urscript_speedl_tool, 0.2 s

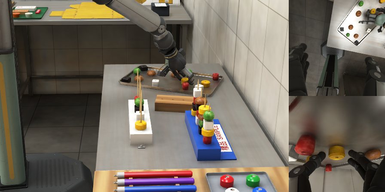R 176 692 1929, 42 84 34, -63 0 78, 51, tips 0 -35 145, 23 106 126, 0 34 147, -23 33 146. L -41 313 2144, 0 100 0, 19 0 -98, 126, tips 0 76 145, 23 -74 147, 0 -74 147, -23 -74 147. Base. Camera 717, 0 37 93, 100 0 0

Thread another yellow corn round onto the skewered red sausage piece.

speedl(in_tool([0.000, 0.000, 0.000, 0.00, 0.00, 0.00]), a=5) # right
rq_move(175) # right
set_thumb([0.000, 0.034, 0.000]) # right
set_index([0.000, 0.000, 0.000]) # right
set_middle([0.000, -0.024, 0.001]) # right
set_ring([0.000, 0.000, 0.000]) # right
speedl(in_tool([0.000, 0.000, 0.000, 0.00, 0.00, 0.00]), a=5) # left
rq_move(0) # left
set_thumb([0.000, 0.000, 0.000]) # left
set_index([0.000, 0.000, 0.000]) # left
set_middle([0.000, 0.000, 0.000]) # left
set_ring([0.000, 0.000, 0.000]) # left
set_base([0.000, 0.000, 0.00])
